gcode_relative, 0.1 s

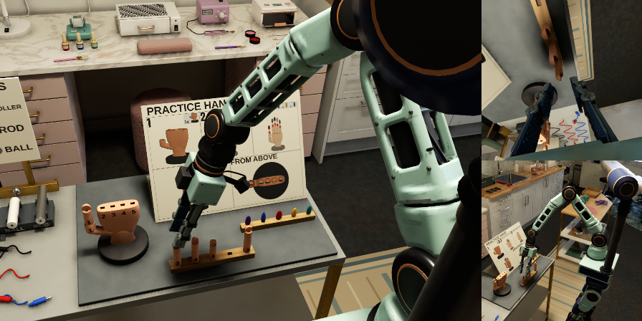R 443 289 139, 0 35 -94, -100 0 1, 36. Base. Camera -247 390 901, 74 -25 -63, -28 -96 5

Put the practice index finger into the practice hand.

G91 G1 X0.3 Y0.1 Z-0.6
